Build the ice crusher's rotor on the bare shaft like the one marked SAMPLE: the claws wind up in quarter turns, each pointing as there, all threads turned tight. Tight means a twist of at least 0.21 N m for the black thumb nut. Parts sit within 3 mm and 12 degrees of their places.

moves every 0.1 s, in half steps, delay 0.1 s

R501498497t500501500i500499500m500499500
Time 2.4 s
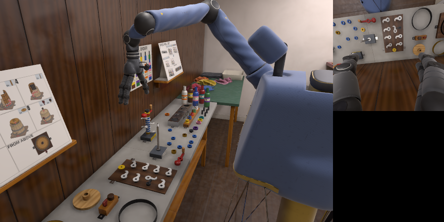C521 R460573503500600499449499414152t500408677i515590678m485590678e556477563

R501496497t500509500i500491500m500491500
R503492496t500512500i500488500m500488500
R503492496t500511499i500489499m500489499
Rt500508499i500490499m500490499
Rt500506500i500489500m500489500
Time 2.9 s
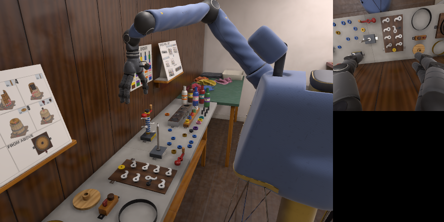C521 R460572503500600499449499414135t500420677i515578678m485578678e556477563

Rt500506500i500488500m500488500
Rt500506500i500488500m500488500
Rt500507500i500488500m500488500
R501496497t500508500i500488500m500488500
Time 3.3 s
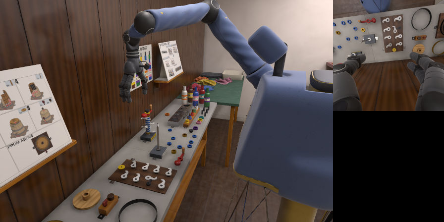C521 R460572503500600499449499414113t500428677i515564678m485564678e556477563

R503496496t500509500i500488500m500488500
R505496496t500509500i500488500m500488500
Rt500509500i500488500m500488500
Rt500510500i500488500m500488500
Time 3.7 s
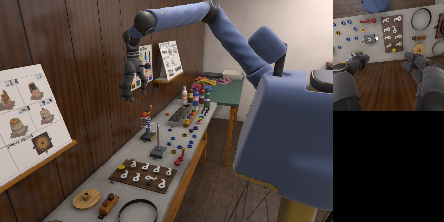C521 R460572502500600499449499414088t500438677i515549678m485549678e556477563

R501498497t500510500i500488500m500488500
Rt500510500i500488500m500488500
Rt500512500i500488500m500488500
Rt500512500i500495500m500495500 B499505500
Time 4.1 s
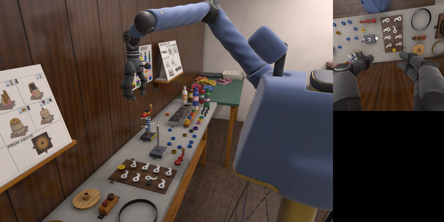C521 R460572502500600499449499414062t500450677i515535678m485535678e556477563

Rt500512500i500496500m500496500 B497518500
Rt500512500 B495533500
Rt500502499i500497499m500497499 B493541501
Rt500508497i500491498m500491498 B493539501
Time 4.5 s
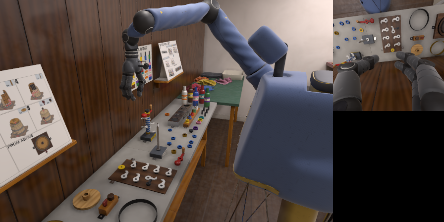C521 R458571497500600499449499414040t500465677i515528678m485528678e554477556

Rt500503500i500499500m500499500 B495528501
Rt500509498i500496499m500496499
Rt500501501i500504501m500504501
Rt500500501
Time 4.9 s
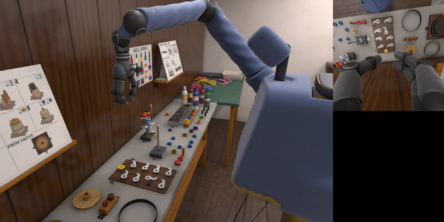C521 R452572482500600500449500414030t500472675i515524677m485524677e550477545

hold
hold
hold
hold
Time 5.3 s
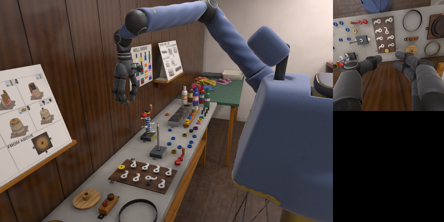C521 R453572485500600499449499414032t500472676i515527678m485527678e549477545

hold
R517504512
R533512524
R554520539
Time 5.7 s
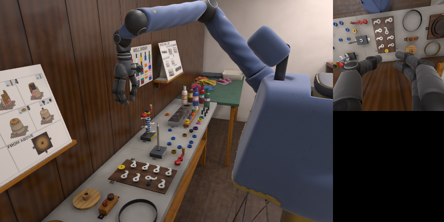C521 R454572485500600499449499414033t500472676i515527678m485527678e550477546

R569526552
R582530561e541504596
R587534567500498500500e548504597
R590534568502496499500e552508595
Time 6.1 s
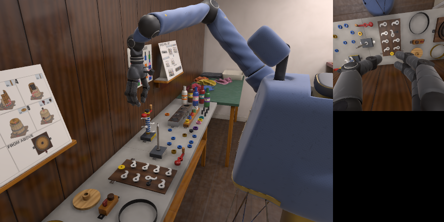C521 R467578496499600499449499414033t500472676i515527678m485527678e557478564

R590536568501496497500e551514593
R589536566501496497500e553516590
R588536565e556516586
R589536566501496497500e562518584
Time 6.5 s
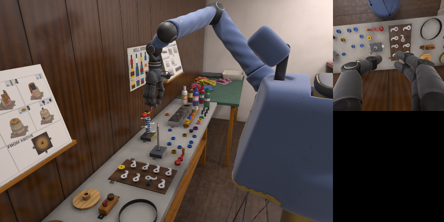C521 R486586511499600500451499413033t500472676i515527678m485527678e569479584

R586534565e562518579
R577530559e557518570
R564526547e549518557
R547518533e537516540
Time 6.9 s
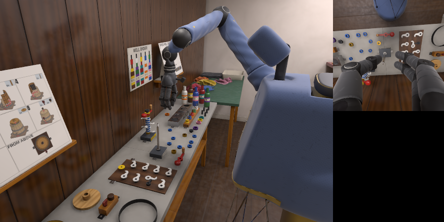C521 R503593525499600499453499412033t500472676i515527678m485527678e582483601

R532512520502498499500e526510527
R515504508
hold
hold
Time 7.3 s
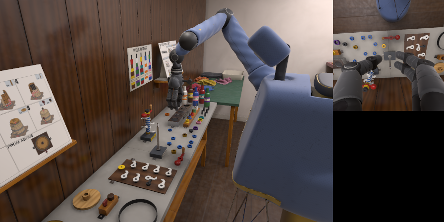C521 R510597531500600500453500412033t500472676i515527678m485527678e588485607

hold
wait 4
R500498496
hold
Re495498509
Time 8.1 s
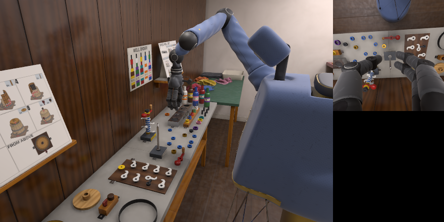C521 R510597530500600500453500412033t500472676i515527678m485527678e587485606

Re492494511
Re489490510
Re487490510
Re485486511
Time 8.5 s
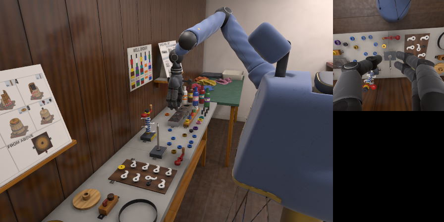C521 R510597530500600500453500412033t500472676i515527678m485527678e586483607

Re484484512
Re484482512
R501500497e482482513
Re482482513
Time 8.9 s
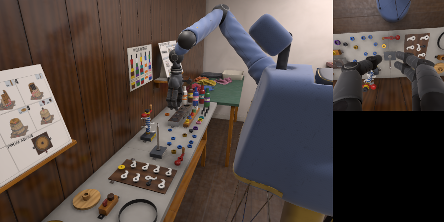C521 R510597530500600500453500412033t500472676i515527678m485527678e582479608

Re481484511
Re483484510
Re484484512
R502496495e482484513
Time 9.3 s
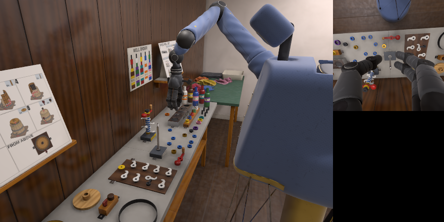C521 R510597531500600500453500412033t500472676i515527678m485527678e578475609

Re481484511
Re481484511
Re483484510
Re483484510
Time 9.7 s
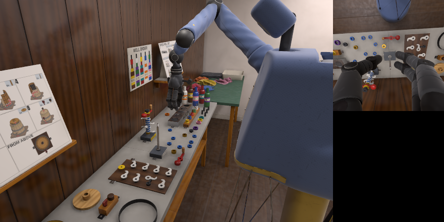C521 R510597530500600500453500412033t500472676i515527678m485527678e573471611

Re482484509
Re485488509
R501496497e491492509
Re495496509
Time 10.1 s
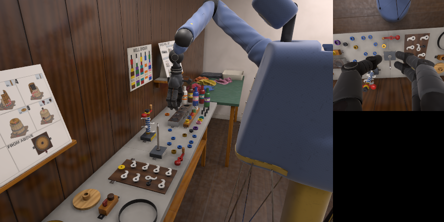C521 R510597530500600500453500412033t500472676i515527678m485527678e569467611

hold
hold
hold
hold
hold
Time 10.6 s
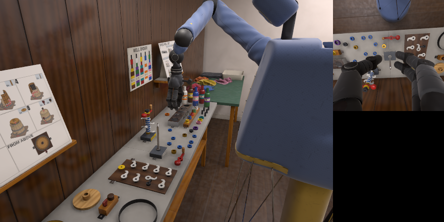C521 R510597531500600500453500412033t500472676i515527678m485527678e568466612

R500518500500500500500
R500542504
R499570512500494500500e475544516
R499590516500490500500e467558520
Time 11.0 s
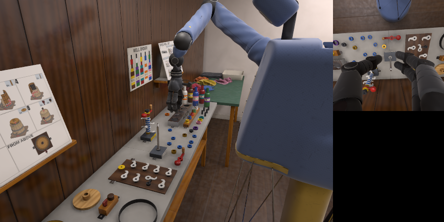C521 R510603532500600500453500411033t500472676i515527678m485527678e567469613

R498606519500486500500e462570522
R498614519500482500500e460582523
R499618521501480502500e464582522
R499618522501480502500e467584520
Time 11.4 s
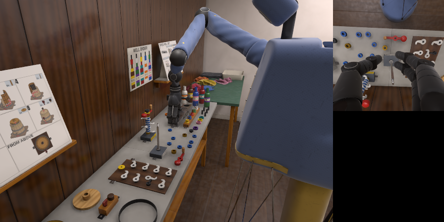C521 R509626536501600500464500407033t500472676i515527678m485527678e558482616

R499616521501480502500e469586519
R499616521501482502500e471588518
R497606517501486502500e473580513
R497590512501488502500
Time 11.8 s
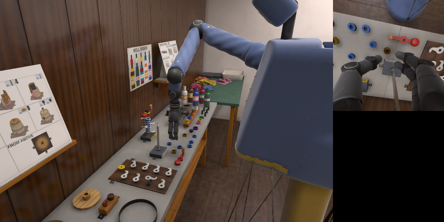C521 R509651541501600500477500403033t500472676i515527678m485527678e551500619

R500564504e495572522
R502542499e508574531
R502518499e508550523
R500504500
